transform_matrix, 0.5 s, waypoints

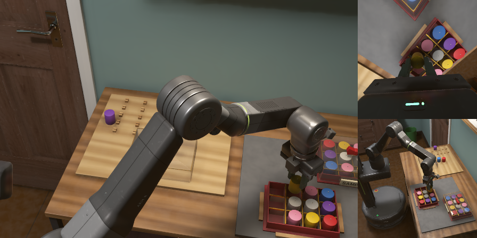R 477 -519 103, 7 -7 -100, -70 -71 0, 35. Base. Camera -354 -319 1066, 72 12 -68, 18 -98 1
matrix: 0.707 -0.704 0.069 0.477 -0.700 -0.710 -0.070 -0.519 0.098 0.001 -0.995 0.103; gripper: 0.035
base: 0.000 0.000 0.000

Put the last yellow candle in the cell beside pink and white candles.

matrix: 0.707 -0.704 0.070 0.477 -0.701 -0.710 -0.070 -0.519 0.098 0.000 -0.995 0.066; gripper: 0.025
